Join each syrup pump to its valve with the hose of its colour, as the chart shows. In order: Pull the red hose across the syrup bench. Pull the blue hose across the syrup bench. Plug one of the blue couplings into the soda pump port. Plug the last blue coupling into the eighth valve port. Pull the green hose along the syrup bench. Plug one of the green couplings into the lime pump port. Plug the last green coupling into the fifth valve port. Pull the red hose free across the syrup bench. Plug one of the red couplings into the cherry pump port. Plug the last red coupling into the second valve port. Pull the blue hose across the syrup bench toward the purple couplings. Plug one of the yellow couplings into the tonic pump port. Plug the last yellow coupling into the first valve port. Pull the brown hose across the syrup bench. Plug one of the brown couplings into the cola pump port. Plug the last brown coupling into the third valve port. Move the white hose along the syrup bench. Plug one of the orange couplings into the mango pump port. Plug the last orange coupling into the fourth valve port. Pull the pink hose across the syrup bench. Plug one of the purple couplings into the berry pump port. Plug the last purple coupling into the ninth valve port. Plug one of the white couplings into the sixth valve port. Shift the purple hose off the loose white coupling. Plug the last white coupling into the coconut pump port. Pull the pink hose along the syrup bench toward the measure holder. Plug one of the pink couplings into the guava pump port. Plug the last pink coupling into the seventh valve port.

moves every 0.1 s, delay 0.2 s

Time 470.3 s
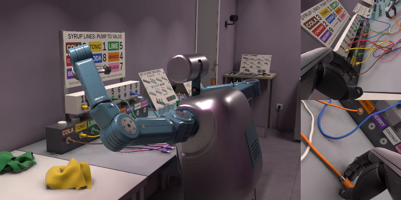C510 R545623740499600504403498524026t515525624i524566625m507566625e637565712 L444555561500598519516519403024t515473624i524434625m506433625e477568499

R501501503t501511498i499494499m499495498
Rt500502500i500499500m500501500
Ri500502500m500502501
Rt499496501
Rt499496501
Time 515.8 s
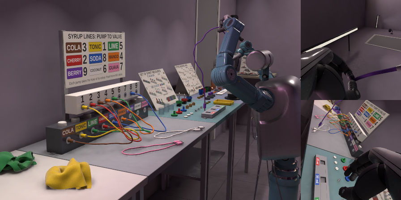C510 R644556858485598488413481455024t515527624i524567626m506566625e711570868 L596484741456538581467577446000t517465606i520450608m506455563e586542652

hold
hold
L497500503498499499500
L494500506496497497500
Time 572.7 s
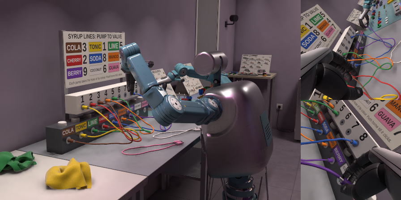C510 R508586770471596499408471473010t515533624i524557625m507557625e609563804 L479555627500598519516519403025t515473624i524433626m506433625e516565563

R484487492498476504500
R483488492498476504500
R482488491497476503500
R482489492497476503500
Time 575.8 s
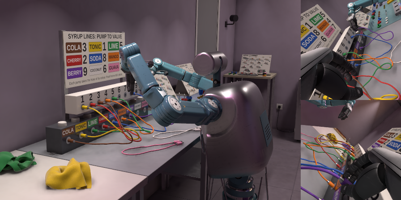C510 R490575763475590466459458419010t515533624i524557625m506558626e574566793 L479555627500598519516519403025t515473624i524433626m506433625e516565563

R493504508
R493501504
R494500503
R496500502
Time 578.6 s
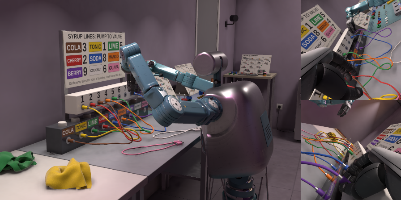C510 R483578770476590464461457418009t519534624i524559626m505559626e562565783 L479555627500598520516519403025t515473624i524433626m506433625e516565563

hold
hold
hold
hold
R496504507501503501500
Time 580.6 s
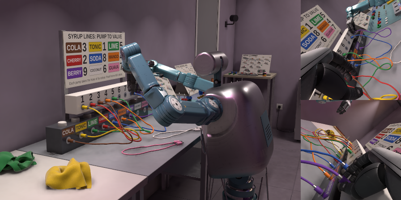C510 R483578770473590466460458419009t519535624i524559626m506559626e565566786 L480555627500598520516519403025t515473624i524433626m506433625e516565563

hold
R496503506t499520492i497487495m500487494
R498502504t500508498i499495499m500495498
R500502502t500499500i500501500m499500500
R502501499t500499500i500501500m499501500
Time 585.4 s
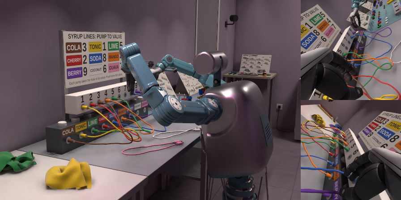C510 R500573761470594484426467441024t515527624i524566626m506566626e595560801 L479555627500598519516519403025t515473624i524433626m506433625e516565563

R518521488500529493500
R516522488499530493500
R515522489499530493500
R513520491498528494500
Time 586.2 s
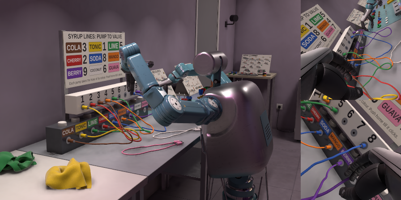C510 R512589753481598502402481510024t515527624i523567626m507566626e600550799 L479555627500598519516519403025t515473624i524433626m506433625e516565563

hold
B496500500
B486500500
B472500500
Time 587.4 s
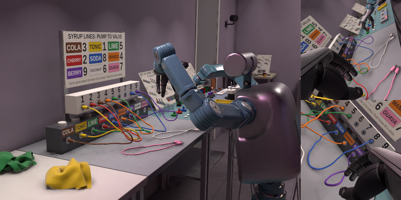C510 R551589735481598502402481511024t515527624i523567626m507566626e638550780 L517555609500598519516519403025t515473624i524433626m506433625e554565544

B483500500
hold
hold
hold
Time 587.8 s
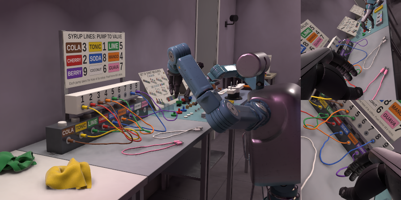C510 R559589730481598502402481511024t515527624i523567626m507566626e647550776 L525555605500598519516519403025t515473624i524433626m506433625e562565540

hold
hold
hold
R504507497499509498500
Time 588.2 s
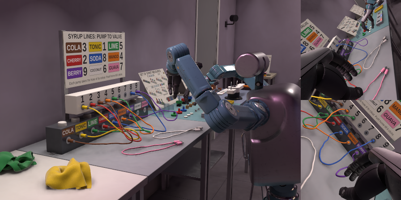C510 R559589731482598502402482511024t515527624i523567626m507566626e646550776 L525555605500598519516519403025t515473624i524433626m506433625e562565541

R509514494498519496500
R511519492497525496500
R513522492496529495500
R515524491495530495500e473488485
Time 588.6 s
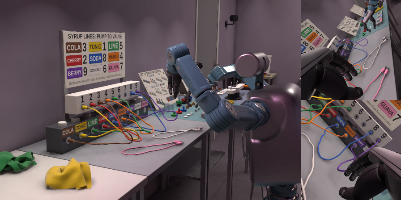C510 R562594729486599503407486534024t515527624i523567626m507566626e641548774 L525555605500598519516519403025t515473624i524433626m506433625e562565541

R514524491494530496500
R511523493494527497500
R509521495495523497500
R505513498498514498500
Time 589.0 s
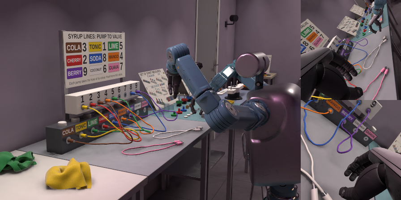C510 R568604725493600499429496570024t515527624i523567626m507566626e630545768 L525555605500598519516519403025t515473624i524433626m506433625e562565540

hold
hold
hold
hold
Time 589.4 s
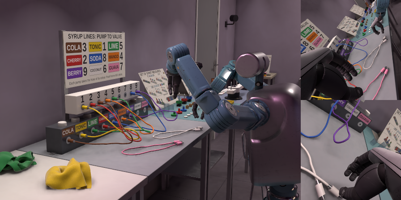C510 R569607725494600498438498579024t515527624i523567626m507566626e626545766 L525555605500598519516519403025t515473624i524433626m506433625e562565540

hold
R499500500
R499500500499500500500
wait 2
R500516499502500499500
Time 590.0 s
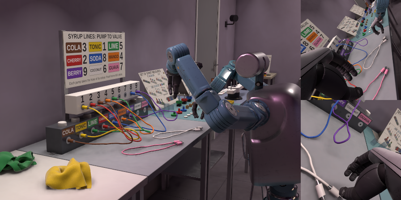C510 R569607725494600497438499579024t515527624i523567626m507566626e626546767 L525555605500598519516519403025t515473624i524433626m506433625e562565540

R501531499503500498500e484509494
R501534499502500498500
R500527500
R500519500
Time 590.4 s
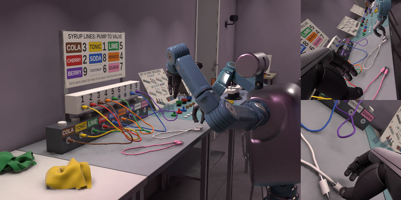C510 R569617724496600500438498579024t515527624i523567626m507566626e621549765 L525555605500598519516519403025t515473624i524433626m506433625e562565540

R500512500
R501506500
hold
hold
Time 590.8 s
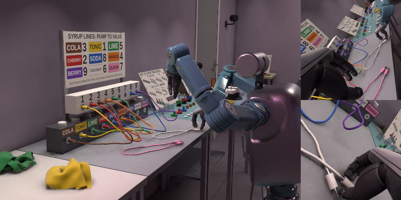C510 R569623724497600500438498579024t515527624i523567626m507566626e619552765 L525555605500598519516519403025t515473624i524433626m506433625e562565540

hold
R499501500t500505500i500494500m500494500
hold
R500501500i500494500m500494500
Rt500504501i500494500m500494500
Rt500501501i500494500m500494500
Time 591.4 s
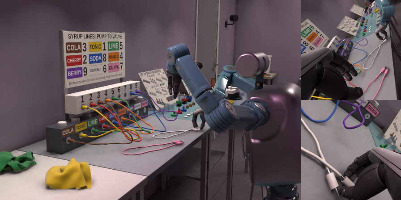C510 R569623724496600500438498579016t515531624i524562626m507561626e619553766 L525555605500598519516519403025t515473624i524433626m506433625e562565540

Rt500504499i500497499m500497499
Rt502515494i499493497m499494496
Rt503526489i498489495m499490493
Rt503528488i497488495m499488494
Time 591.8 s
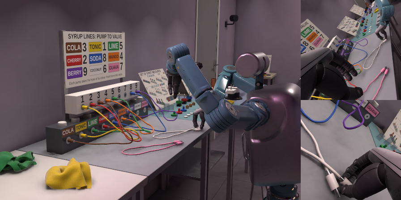C510 R569623724496600500438498579012t515531625i524558626m507558626e619552766 L525555605500598519516519403025t515473624i524433626m506433625e562565540

Rt503528489i497486495m499487494
Rt503527489
Ri498486494
hold
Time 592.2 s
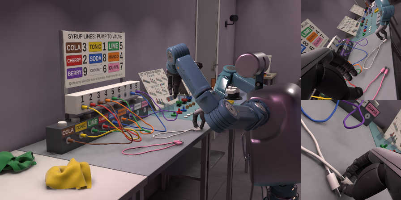C510 R569624724496600500438498579010t515533624i523558626m506558625e619553766 L525555605500598519516519403025t515473624i524433626m506433625e562565540

R499493501501498500500
R497481502502492500500
R495472503503486502500
R494470505504480503500e527487510
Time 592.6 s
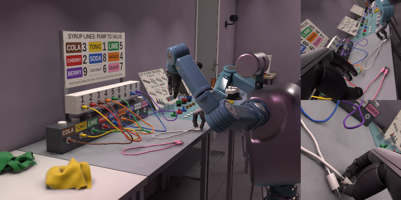C510 R569621725497600501436497577010t515533624i524558625m506558625e621551766 L525555605500598519516519403025t515473624i524433626m506433625e562565540

R493471507504477503500
R493471507504475503500
R493472506503475504500
R491471506503476505500
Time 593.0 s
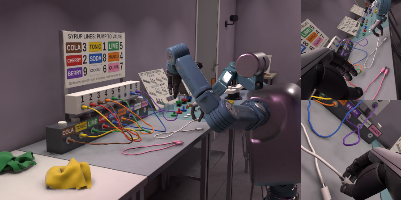C510 R566609727492600505416491554010t515533624i524558625m506558625e634547771 L525555605500598519516519403025t515473624i524433626m506433625e562565540

R490472505503476505500
R489473504502476505500e525504508
R488474503501475504500e521503506
R487473502501475505500
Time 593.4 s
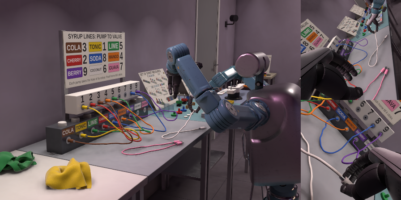C510 R562597729484599505404483521010t515533624i524558625m506558625e645549776 L525555605500598519516519403025t515473624i524433626m506433625e562565540

R486473501501476505500
R485474501501476505500
R484474501500476506500
R484474501500476506500
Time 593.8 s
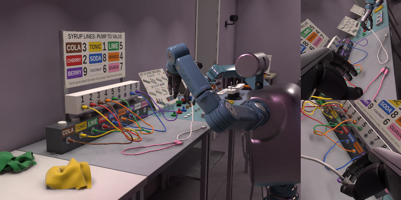C510 R556585730477597499404477485010t515533624i524558625m506558625e649551777 L525555605500598519516519403025t515473624i524433626m506433625e562565540

R485476501499477505500
R486478501499479504500
R490485501499485504500
R495493500
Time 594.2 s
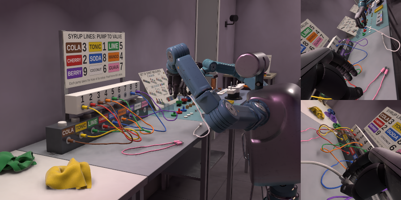C510 R549574730471595489416470454010t515533624i524558625m506558625e644554777 L525555605500598519516519403025t515473624i524433626m506433625e562565540

R499498500500498501500
hold
hold
hold
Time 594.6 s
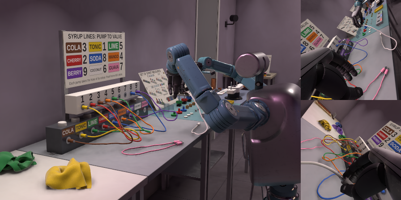C510 R547571730470594486422467446010t515533624i524558625m506558625e642555777 L525555605500598519516519403025t515473624i524433626m506433625e562565540

hold
hold
R501501500
hold
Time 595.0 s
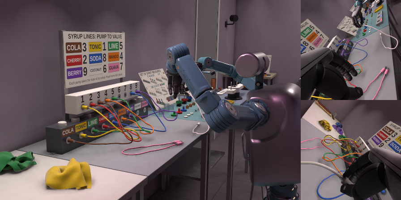C510 R547571730470594486422467446010t515533624i524558625m506558625e642555777 L525555605500598519516519403025t515473624i524433626m506433625e562565540

hold
hold
B503502500
B511506500
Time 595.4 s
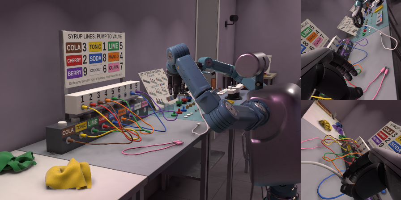C510 R547572730470594486422467446010t515533624i524558625m506558625e643555777 L525555605500598519516519403025t515473624i524433626m506433625e562565540

B522513500
R497501500500500499500 B533520500
B541525499
B547528499
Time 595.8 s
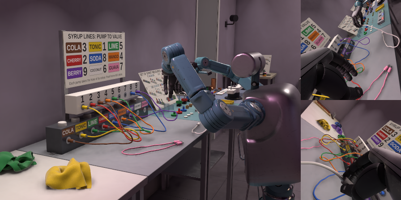C510 R537571729470594486422467446010t515533624i524558625m506558625e632555777 L515555604500598519516519403025t515473624i524433626m506433625e551565540

B551531500
B552532500
B550531499
B546528499
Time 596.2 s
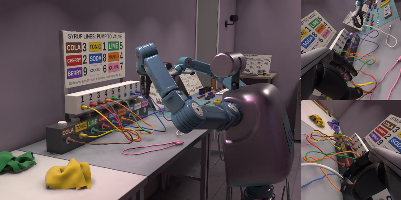C510 R511572727470594486422467447010t515533624i524558625m506558625e606555774 L488555602500598519516519403025t515473624i524433626m506433625e525565538

B540524500
B531519500
B521512500
B510506500
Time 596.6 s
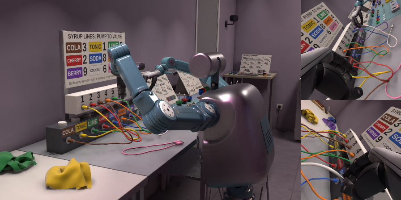C510 R490572725471595486422468447010t515533624i524558625m506558625e585555773 L467556601500598519516519403025t515473624i524433626m506433625e504565536

hold
hold
hold
hold
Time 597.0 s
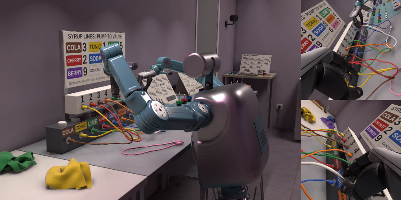C510 R488571725470594486422467447010t515533624i524558625m506558625e583555772 L465555601500598519516519403025t515473624i524433626m506433625e501565536

hold
hold
hold
R494501498499496501500
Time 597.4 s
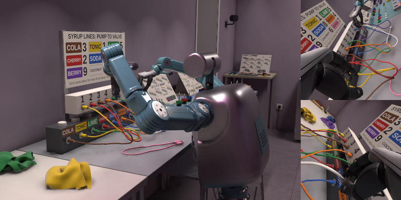C510 R487572725470594486422467447010t515533624i524558625m506558625e583555772 L465555601500598519516519403025t515473624i524433626m506433625e501565536

R487502496499491502500
R482503494499487502500
R480503494498485503500
R479503494498485503500
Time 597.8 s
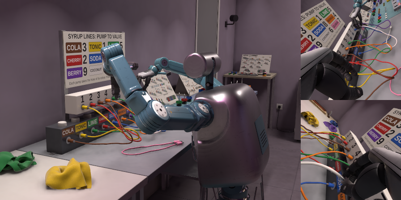C510 R483572724470594481429465438010t515533624i524558625m506558625e577558771 L464555601500598519516519403025t515473624i524433626m506433625e501565536

R479503494498486503500
R479503494498486502500
R479503494498486502500
R481503494498487502500
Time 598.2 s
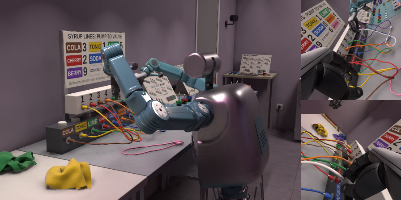C510 R474573721472592472446461426010t515533624i524558625m506558625e564563767 L465555601500598519516519403025t515473624i524433626m506433625e501565536

R485502495498489502500
R491501497499494501500
hold
hold
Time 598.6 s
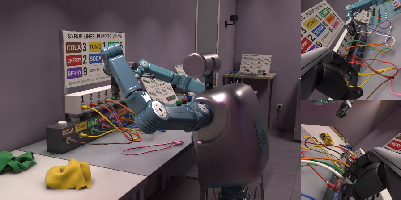C510 R468574718475590465459458419010t515533624i524558625m506558625e553565760 L464555601500598519516519403025t515473624i524433626m506433625e501565536

hold
R500500500500500500500
hold
R499503503501499501500
R498510508501499503500
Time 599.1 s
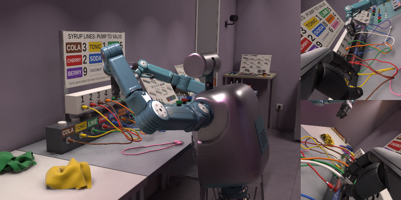C510 R468574718475590466459458419010t515533624i524558625m506558625e553565760 L464555601500598519516519403025t515473624i524433626m506433625e501565536

R496513511501499503500t503528488i497486495m499488495e501504502
R494508510
R493503506
R494500503
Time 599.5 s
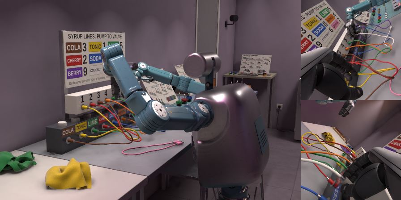C510 R466578722472590466461457418010t515533624i524558626m506558625e553567760 L464555601500598519516519403025t515473624i524433626m506433625e501565536

R496500503
R496500502
R497500501
hold
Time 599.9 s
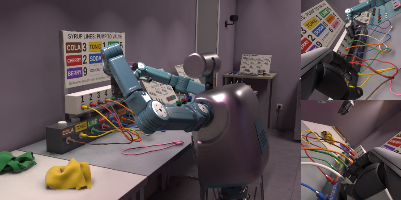C510 R464579723472590466461458418010t515533624i524558626m506558626e551567758 L465555601500598519516519403025t515473624i524433626m506433625e501565536

hold
hold
R498500501
R497500502501500501500
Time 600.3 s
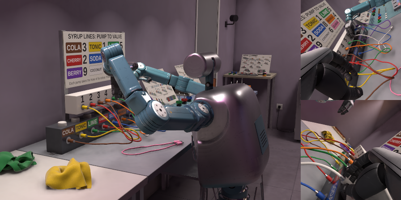C510 R463579723472590467461458418010t515533624i524558626m506558626e550567758 L465555601500598519516519403025t515473624i524433626m506433625e501565536

R496500502
R495501503i497485493m499487494
R494501504
R494501505
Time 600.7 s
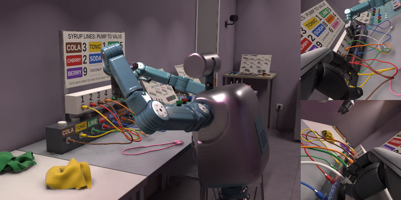C510 R463579724472590467462458418010t516533624i524558626m506558626e549566757 L465555600500598519516519403025t515473624i524433626m506433625e501565536

R494501505
R494501505
hold
hold
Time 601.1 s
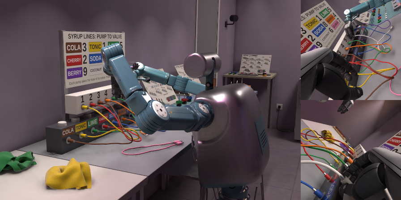C510 R461579724472590467462458417010t517534624i525559625m506558626e547566755 L465555600500598519516519403025t515473624i524433626m506433625e501565536

hold
R496502505500501501500t499527489i496484494
R495502506501502502500
R494502508
R494502508
R494503508500501500500
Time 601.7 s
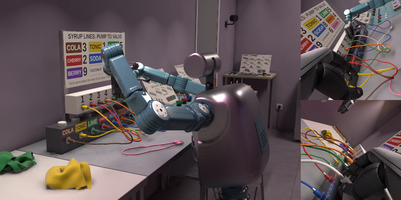C510 R461579725471590468463458417009t518535624i525559626m506559626e548566755 L465555600500598519516519403025t515473624i524433626m506433625e501565536

Rt500525489i497484494m500485492
hold
R497502505
Rt500519493i496488496m498488495
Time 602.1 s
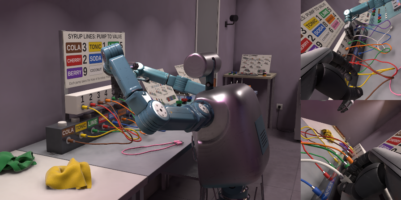C510 R460579726471590467463458417010t518535624i525559626m507560626e547566754 L465555600500598519516519403025t515473624i524433626m506433625e501565536

R499501503t499507498i498496499m499496499
R500501502t499500500i500501500m499500500
R500501500t500499500m500501500
R502498498t500498500i500501500m500501500
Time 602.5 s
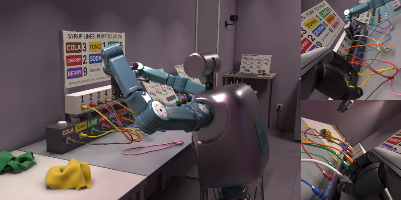C510 R460579726470590468462458417011t519534624i525560626m508560627e547566755 L465555600500598519516519403025t515473624i524433626m506433625e501565536

R506489497t500498499i500502499m500502499
R511479495500501500500t499495500i500506499m500506499
R520477493501508499500t498493500i499506499m499506499
R528482492502516497500t497496501i499504500m499503500e541483528
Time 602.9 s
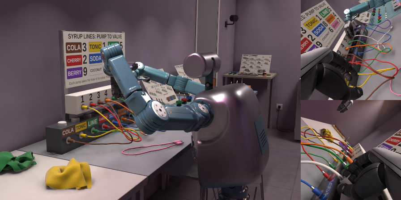C510 R462576725470590468462458418016t519532624i525562626m508563626e550565757 L464555601500598519516519403025t515473624i524433626m506433625e501565536

R534489492503523496500i499501500
R536494493503527495500
R535501495502529495500i499499500
R533504499501529494500
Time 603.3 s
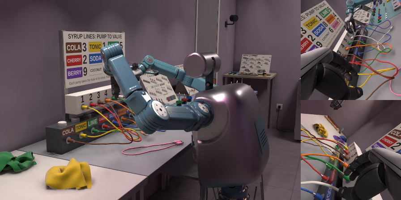C510 R474569722467592480439463429026t516527625i524567625m507567626e569556768 L465555601500598519516519403025t515473624i524433626m506433625e501565536

R531507502501529493500
R529509504501530493500
R527511506500531493500e523479495
R526511507499531493500e517480493
